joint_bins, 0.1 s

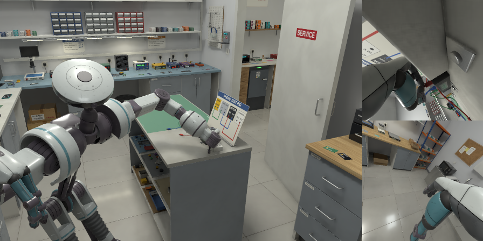R joints 7 82 77 117 97 -112 21, 387 -558 1402, 0 0 -100, 100 0 0, 119, tips 21 -14 152, 30 130 154, 6 130 155. L joints 47 89 -55 91 14 -107 34, 352 923 980, -84 54 -6, -55 -84 5, 0, tips 22 -48 134, 28 -64 136, 9 -56 79. Torso joints 474. Base. Camera 936 -882 1825, -37 85 -38, 92 40 0

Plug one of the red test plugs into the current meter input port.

128 128 128 128 128 128 128 255 128 128 128 128 128 128 128 128 128 128 128 128 128 128 128 128 0 128 128 128 128 128 128 128 128 128 128 128 128 128
